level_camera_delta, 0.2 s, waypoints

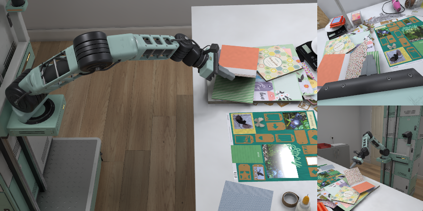R 195 1099 1206, 82 57 -7, -9 0 -100, 0. Camera 1220, -4 71 70, 100 6 0

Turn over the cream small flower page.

R509466539
